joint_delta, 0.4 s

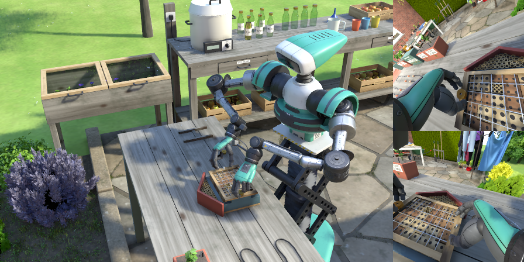R joints 62 63 -85 137 14 -64 115, 424 -91 97, 21 46 -86, 95 -30 8, 52, tips 16 13 124, 24 80 125, 6 80 125, -10 40 66, -21 39 60. L joints 73 41 -81 116 36 -92 90, 484 103 100, -1 -1 -100, -95 -31 1, 33, tips 16 -23 124, 24 -71 125, 7 -71 125, -10 -41 66, -22 -39 59. Torso joints 279. Base. Camera 1414 1174 1263, -48 -71 -52, -82 57 -4

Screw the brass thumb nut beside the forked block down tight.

R494496494495485498503502t493498500i500500500m500500501r500501500l500500501 L499497499495500502498492t499497500i500505500m500505500r500500500l500500500 B500500500
